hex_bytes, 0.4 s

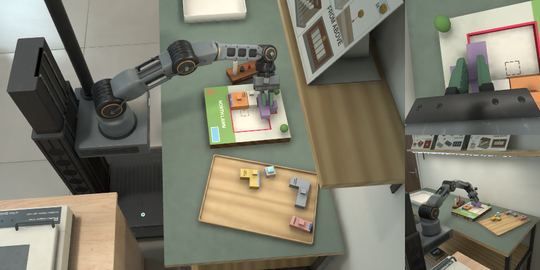R 221 1380 978, 6 72 -69, -100 0 -9, 17. Base. Camera 1485, -2 86 51, 100 2 0

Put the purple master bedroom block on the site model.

77081A871800800800FF8800800800
